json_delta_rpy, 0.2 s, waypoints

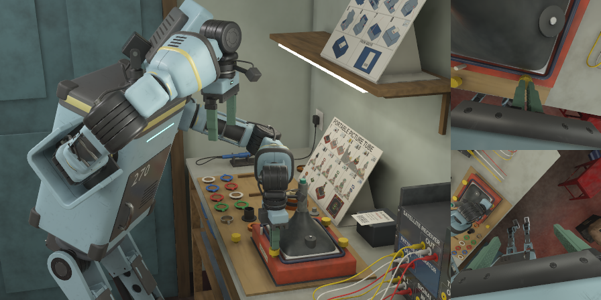R 403 -182 527, 0 0 -100, 0 -100 0, 110. L 463 64 102, 0 0 -100, 53 -85 0, 6. Base. Camera 845 -1352 926, -33 88 -34, 94 34 -2

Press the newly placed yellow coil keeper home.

{"right": {"position": {"x": 0.0, "y": 0.0, "z": -0.3}}, "left": {"position": {"x": -0.3, "y": -0.1, "z": 0.4}, "grip": 0.35}, "base": {"forward": -0.1, "left": 0.1, "turn_left": 0.0}}
